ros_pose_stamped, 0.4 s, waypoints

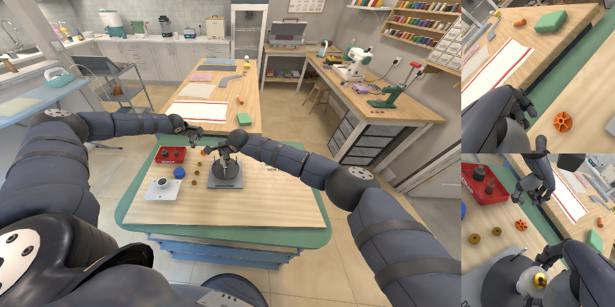R 552 230 129, 0 -1 -100, 73 68 0, 40, tips 15 19 124, 24 74 126, 6 75 125, -10 43 56, -22 42 51. L 621 420 104, 0 0 -100, -100 -7 0, 16, tips 17 -25 106, 17 -69 108, 7 -44 74, -10 -41 65, -22 -40 59. Base. Head 22 46. Camera 125 30 651, 65 26 -72, 38 -93 0
right_pose: {position: {x: 0.5518, y: 0.2304, z: 0.1287}, orientation: {x: 0.398, y: 0.918, z: -0.002, w: 0.001}}
right_gripper: {position: 0.0403}
right_thumb: {thumb_x: 0.0149, thumb_y: 0.0192, thumb_z: 0.1243}
right_index: {index_x: 0.0237, index_y: 0.0740, index_z: 0.1256}
right_middle: {middle_x: 0.0063, middle_y: 0.0750, middle_z: 0.1251}
right_ring: {ring_x: -0.0100, ring_y: 0.0429, ring_z: 0.0556}
right_little: {little_x: -0.0218, little_y: 0.0415, little_z: 0.0505}
left_pose: {position: {x: 0.6207, y: 0.4201, z: 0.1043}, orientation: {x: -0.730, y: 0.683, z: -0.001, w: 0.000}}
left_gripper: {position: 0.0165}
left_thumb: {thumb_x: 0.0172, thumb_y: -0.0250, thumb_z: 0.1064}
left_index: {index_x: 0.0170, index_y: -0.0693, index_z: 0.1079}
left_middle: {middle_x: 0.0066, middle_y: -0.0436, middle_z: 0.0738}
left_ring: {ring_x: -0.0100, ring_y: -0.0407, ring_z: 0.0654}
left_little: {little_x: -0.0216, little_y: -0.0395, little_z: 0.0592}
base: {forward: 0.0000, left: 0.0000, turn_left: 0.000}
head: {pan: 0.385, tilt: 0.799}

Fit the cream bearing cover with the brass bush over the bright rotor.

right_pose: {position: {x: 0.5524, y: 0.2320, z: 0.1241}, orientation: {x: 0.394, y: 0.919, z: -0.002, w: 0.002}}
right_gripper: {position: 0.0255}
right_thumb: {thumb_x: 0.0161, thumb_y: 0.0362, thumb_z: 0.1211}
right_index: {index_x: 0.0226, index_y: 0.0656, index_z: 0.1243}
right_middle: {middle_x: 0.0062, middle_y: 0.0665, middle_z: 0.1230}
right_ring: {ring_x: -0.0103, ring_y: 0.0423, ring_z: 0.0558}
right_little: {little_x: -0.0211, little_y: 0.0407, little_z: 0.0510}
left_pose: {position: {x: 0.6205, y: 0.4205, z: 0.1042}, orientation: {x: -0.730, y: 0.683, z: -0.001, w: 0.000}}
left_gripper: {position: 0.0162}
left_thumb: {thumb_x: 0.0171, thumb_y: -0.0250, thumb_z: 0.1064}
left_index: {index_x: 0.0166, index_y: -0.0688, index_z: 0.1082}
left_middle: {middle_x: 0.0066, middle_y: -0.0431, middle_z: 0.0736}
left_ring: {ring_x: -0.0100, ring_y: -0.0408, ring_z: 0.0648}
left_little: {little_x: -0.0213, little_y: -0.0395, little_z: 0.0586}
